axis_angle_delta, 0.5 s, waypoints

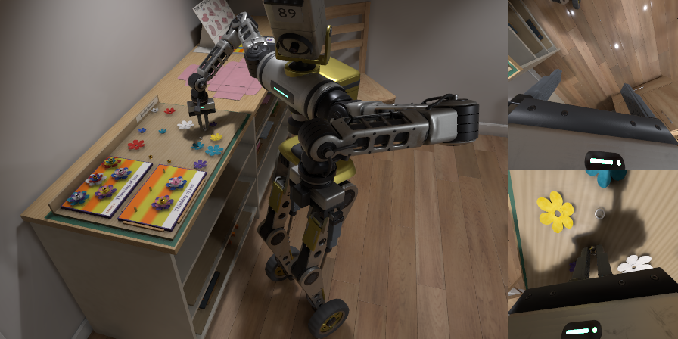R 179 -497 38, 0 0 -100, 95 -31 0, 14. L 323 429 349, 0 0 -100, 0 100 0, 110. Base. Camera 690 855 949, -37 -68 -63, -86 51 -4

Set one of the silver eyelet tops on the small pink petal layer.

right position: 4.7 5.0 3.6; rotation: 0.24 -0.96 0.11 0.6; gripper: 0.0
left position: 0.0 0.0 0.0
base: 0.0 0.0 0.0
